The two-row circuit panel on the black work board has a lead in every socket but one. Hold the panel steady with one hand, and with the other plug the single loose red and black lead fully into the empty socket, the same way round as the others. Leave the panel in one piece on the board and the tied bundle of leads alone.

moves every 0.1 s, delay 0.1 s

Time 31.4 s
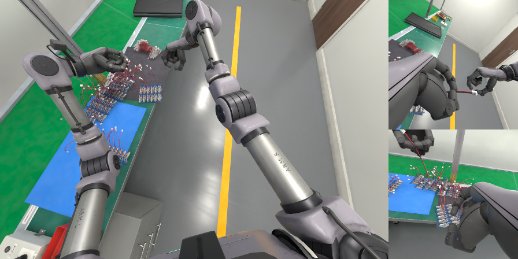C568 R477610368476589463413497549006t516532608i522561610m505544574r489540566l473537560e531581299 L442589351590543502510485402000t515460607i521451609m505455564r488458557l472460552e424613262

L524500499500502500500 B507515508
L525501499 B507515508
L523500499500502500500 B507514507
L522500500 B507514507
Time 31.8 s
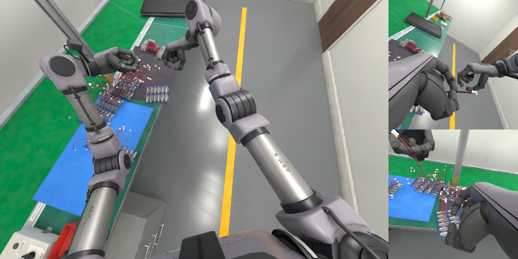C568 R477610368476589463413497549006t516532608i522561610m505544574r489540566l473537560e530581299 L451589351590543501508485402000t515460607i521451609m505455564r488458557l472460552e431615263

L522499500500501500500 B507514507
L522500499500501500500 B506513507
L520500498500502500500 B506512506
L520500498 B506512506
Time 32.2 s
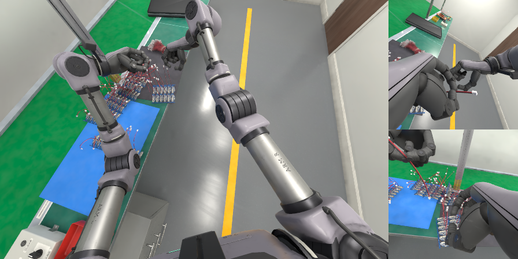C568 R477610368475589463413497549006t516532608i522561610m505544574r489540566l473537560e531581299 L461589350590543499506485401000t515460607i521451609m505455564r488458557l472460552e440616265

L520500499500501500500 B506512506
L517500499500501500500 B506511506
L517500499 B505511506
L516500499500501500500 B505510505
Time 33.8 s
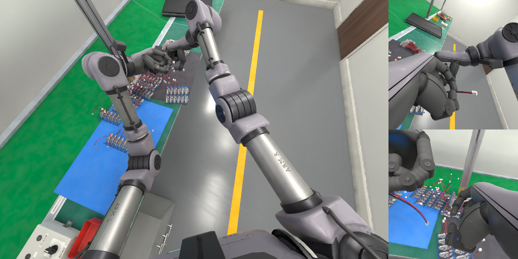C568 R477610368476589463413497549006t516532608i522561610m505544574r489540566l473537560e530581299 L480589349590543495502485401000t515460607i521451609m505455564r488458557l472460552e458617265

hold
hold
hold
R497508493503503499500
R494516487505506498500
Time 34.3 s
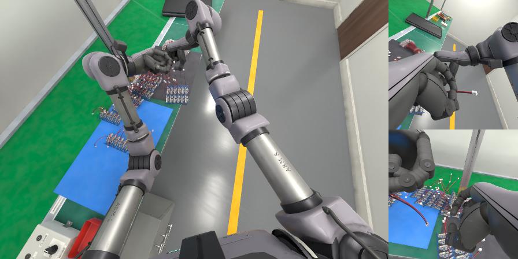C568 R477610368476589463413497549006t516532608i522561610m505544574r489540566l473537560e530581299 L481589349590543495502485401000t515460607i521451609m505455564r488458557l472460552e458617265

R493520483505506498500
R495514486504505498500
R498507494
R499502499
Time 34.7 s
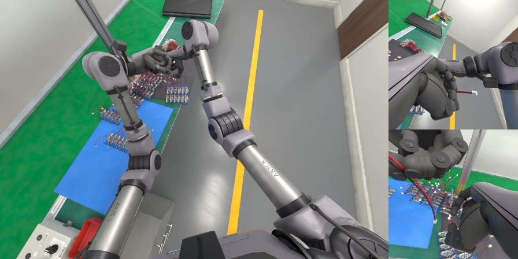C568 R475617363475593471417495556006t516532608i522561610m505544574r489540566l473537560e526599291 L481589349590543495502485401000t515460607i521451609m505455564r488458557l472460552e458617266

hold
hold
hold
R498499491500503499500t500501500i500499500
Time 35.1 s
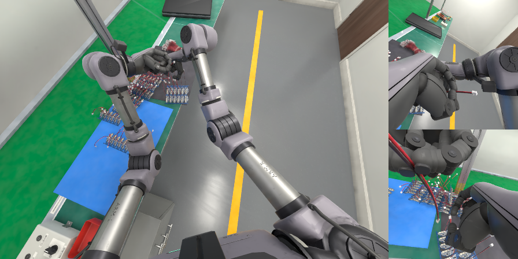C568 R474617363476593472417495556006t516532608i522561610m505544574r489540566l473537560e525600290 L481589349590543495502485401000t515460607i521451609m505455564r488458557l472460552e458617265

R496499483501506499500
R495500482500506499500
R496501487500505499500t500501500
R498500495500503499500
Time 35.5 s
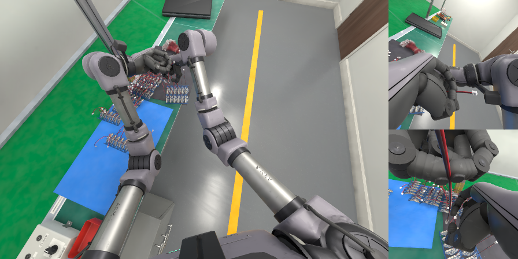C568 R473617357475593474421496561005t516532608i522560610m505544574r489540566l473537560e522606285 L481589349590543495502485401000t515460607i521451609m505455564r488458557l472460552e458617266

hold
hold
R500499499
hold
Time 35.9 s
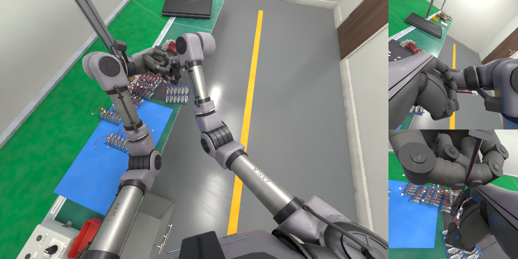C568 R472617356475593475423496564004t516533608i522560610m505544574r489540566l473537560e520607283 L481589349590543495502485401000t515460607i521451609m505455564r488458557l472460552e458617265

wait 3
Rt500501500i500498500
R500500499t500504500i500495500
hold
Rt500504500i500495500
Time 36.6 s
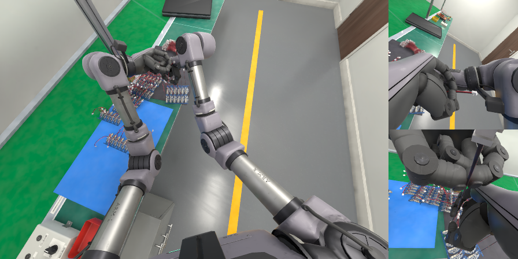C568 R472617356475593475423496563002t516534609i522558610m505544574r489540566l473537560e520607283 L481589349590543495502485401000t515460607i521451609m505455564r488458557l472460552e458617265

Rt500503500i500495500
Rt500503500i500495500
Rt500504500
Rt500500499i500499499
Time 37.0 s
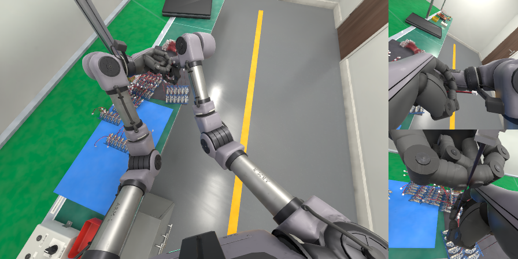C568 R472617356475593475423496563000t516538609i521552610m505544574r489540566l473537560e520607283 L481589349590543495502485401000t515460607i521451609m505455564r488458557l472460552e458617265

Rt501503497i500497497m500500498r500500498l500500498
Ri500496497m500500497r500500497
Rt501504498m500500497l500500497
Rm500500497r500500497
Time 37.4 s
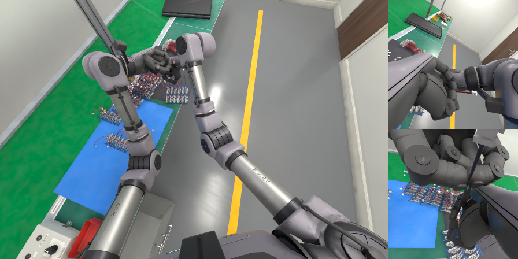C568 R472617356475593475423496563000t516539607i521551609m505544572r489540564l473537558e520607283 L481589349590543495502485401000t515460607i521451609m505455564r488458557l472460552e458617265

Rm500500497r500500497l500500498
Rt500502500i500498499m500500497l500500498
Rt500501500m500500497r500501498
Ri500499500m500500499
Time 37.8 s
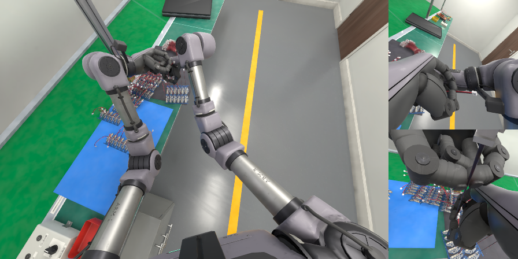C568 R472617356475593475423496563000t515539608i521551609m505544568r489540561l473537555e520607283 L481589349590543495502485401000t515460607i521451609m505455564r488458557l472460552e458617265

Rt501501500m500500501r500500501l500500501
Rt500500499i500500499
Ri500501499
Rt500499499
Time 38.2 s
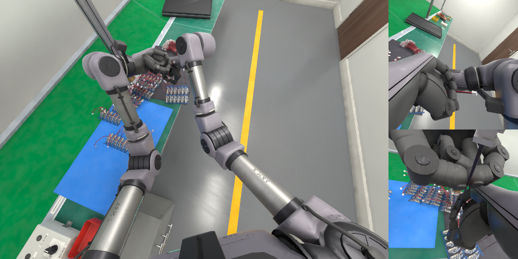C568 R472617356475593475423496563000t515538608i521552609m505544569r489541561l473537556e520607283 L481589349590543495502485401000t515460607i521451609m505455564r488458557l472460552e458617265

Rt500499500i500501500
Rt500496500i500503500
Rt501494500i501507500m500500502r500500501l500500501
Rm500500503r500500503l500500502
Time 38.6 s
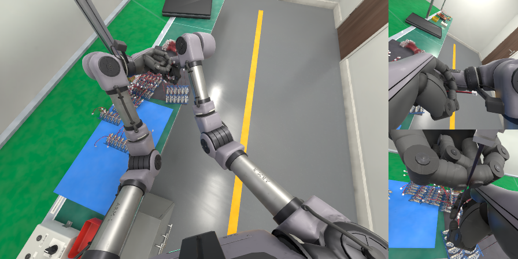C568 R472617356475593475423496563000t515536608i522554609m505544569r489541562l473537556e520607283 L481589349590543495502485401000t515460607i521451609m505455564r488458557l472460552e458617265

Rt500498501i500504501m500500504l500500503
Rr500500503
R500500501m500500502
hold
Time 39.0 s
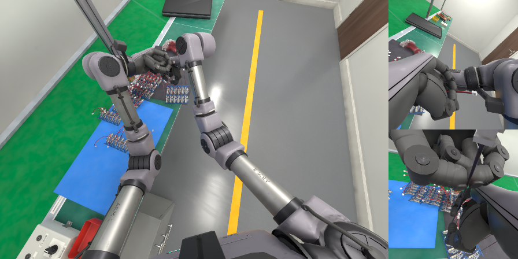C568 R472617356475593475423496563004t515532608i522559610m505544573r489541565l473537559e520607283 L481589349590543495502485401000t515460607i521451609m505455564r488458557l472460552e458617265

R500500501
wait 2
Rt500502500i500498500
Rt500505500i499495500
hold
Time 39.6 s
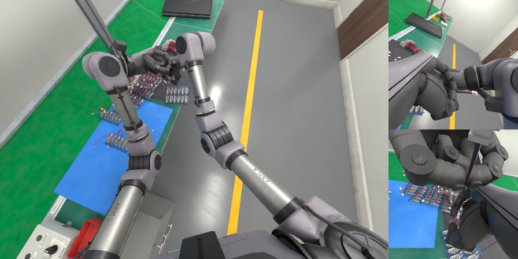C568 R472617356475593475423496563004t515533609i522559610m505544574r489541566l473538559e520607283 L481589349590543495502485401000t515460607i521451609m505455564r488458557l472460552e458617265

Rt500504500i499495500
Rt500503500i499495500
Rt500503500
Rt500504500
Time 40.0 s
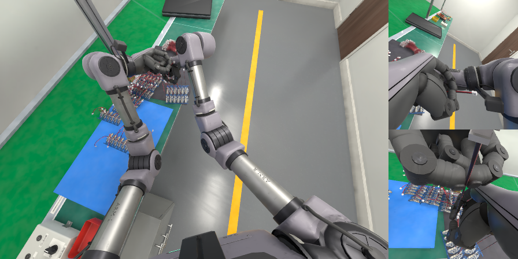C568 R472617356475593475423496563000t515538609i521552610m505544574r489541566l473538559e520607283 L481589349590543495502485401000t515460607i521451609m505455564r488458557l472460552e458617265

Rt501501498i500498498
Rt501503497i500496496m500500497r500500497l500500498
Ri500496497
Rt501504498i500496498m500500497r500500497l500500497
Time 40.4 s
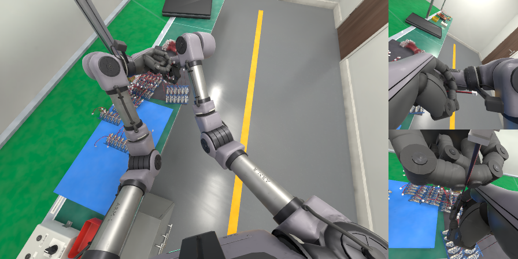C568 R472617356475593475423496563000t515539608i521551609m505544573r489541565l473538559e520607283 L481589349590543495502485401000t515460607i521451609m505455564r488458557l472460552e458617265

Rm500500497r500500497
Rt501504499m500500497l500500498
Rm500500497r500500497l500500498
hold
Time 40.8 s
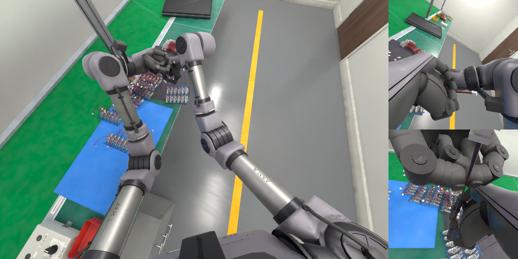C568 R472617356475593475423496563000t515539608i521551609m505544569r489541561l473538556e520607283 L481589349590543495502485401000t515460607i521451609m505455564r488458557l472460552e458617265

Rm500500497r500501498l500501498 Lt501497499i500502499
Lt500499500i500501500
Lt500501500i500499500
Rr500501499l500501499
Lt500502500i500499500
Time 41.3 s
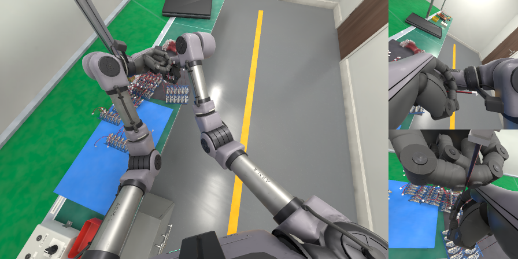C568 R472617356475593475423496563000t515539608i521551609m505544565r488542558l473538553e520607283 L481589349590543495502485401000t515461608i521450609m505455564r488458557l472460552e458617265

Li500498500
Lt500504500i500494500m500501503r500501503l500501502
Lt501508500i501490500m500500506r500501505l500501504
Lt501509501i501490500m500501507r500501506l500502505
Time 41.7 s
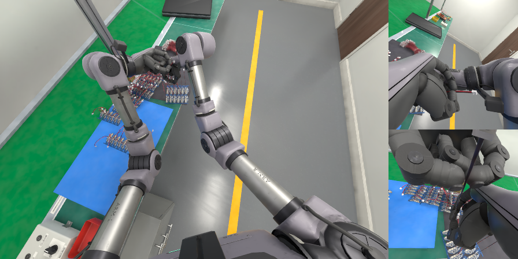C568 R472617356475593475423496563000t515539608i521551609m505544565r488542558l472539552e520607283 L481589349590543495502485401000t515463608i521448609m505456565r488458558l472461553e458617265

Lt501506501m500500506r500501505l500501504
Lt500502500m500500504r500501504l500501503
Ll500500502
L498499500t500499500
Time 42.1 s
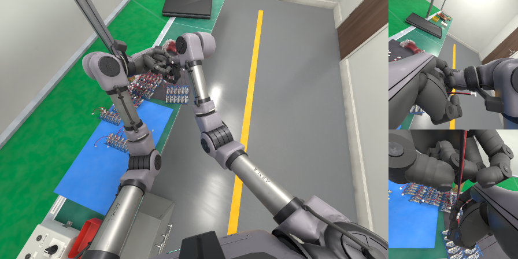C568 R472617356475593475423496563000t515539608i521551609m505544565r488542558l472539552e520607283 L481589349590543495502485401009t516471608i522438609m505456572r489460564l473462558e458617265

L489496501m500500501
L478492502501500501500
L472493504505499504500
L473496506509499507500
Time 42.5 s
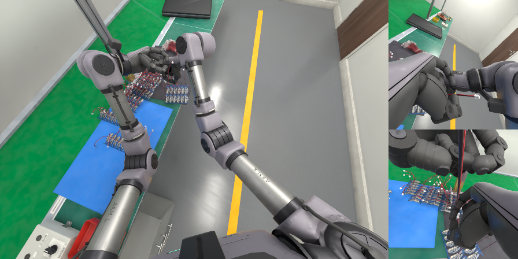C568 R472617356475593475423496563000t515539608i521551609m505544565r488542558l472539552e520607283 L476588349590543495502485401008t516470608i522438609m505456574r489460566l473462559e453616266

L480500506512499509500
L485503507514498510500
L487506508515498511500
L488508509515498511500
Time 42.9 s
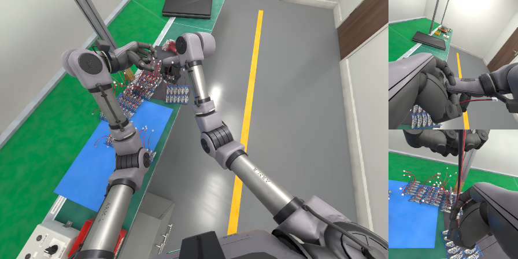C568 R472617356475593475423496563000t515539608i521551609m505544565r488542558l472539552e520607283 L467587352584554505505502400008t516470608i522438609m505456574r489460566l473462559e448616266

L489509510515497511500
L491511512515497511500
L493513513515498511500
L494515515515498511500
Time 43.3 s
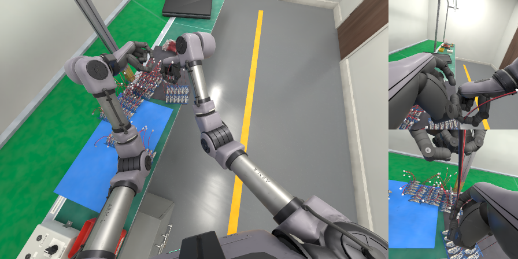C568 R472617356475593475423496563000t515539608i521551609m505544565r488542558l472539552e520607283 L461592357574564521506525403008t516470608i522438609m505456574r489460566l473462559e449619264

L494518516515498511500
L496519516515498511500
L498520517516498511500
L501522518515497511500
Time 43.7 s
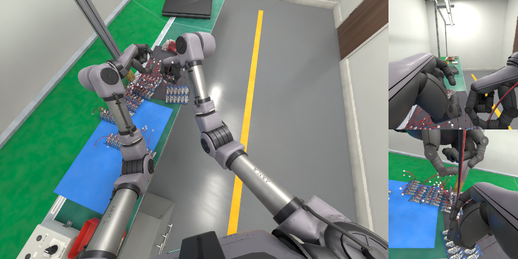C568 R472617356475593475423496563000t515539608i521551609m505544565r488542558l472539552e520607283 L459599364562569537502546411008t516470608i522438609m505456574r489460566l473462559e451622261

L503523519515497511500
L505523519515498511500
L507523519515498512500
L508522517515497511500
